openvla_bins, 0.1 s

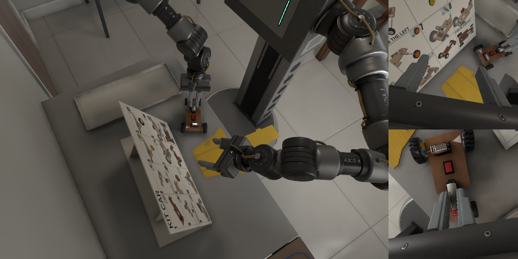R -1 -104 1129, -6 74 67, -100 -2 -7, 13. L 46 68 855, -64 -6 77, 54 -75 39, 74. Base. Camera 1032, 6 -43 -90

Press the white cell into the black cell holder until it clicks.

128 128 128 128 128 128 19 128 128 128 128 128 128 171 128 128 128
